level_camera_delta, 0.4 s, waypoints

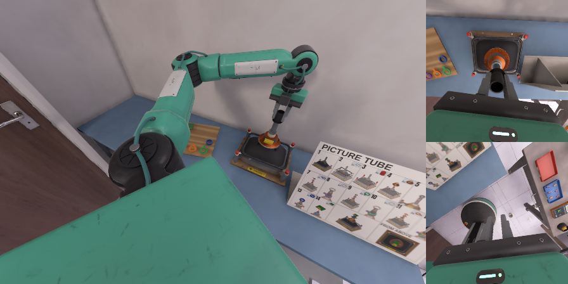R 492 304 -124, 1 100 0, 65 0 -76, 18. L 269 356 472, 0 100 0, 80 0 -60, 27. Base. Head 59 47. Camera 643, 0 73 68, 100 0 0

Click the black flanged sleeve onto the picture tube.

R500500500500500500500 L500529501500500500474 B500500500 E499500
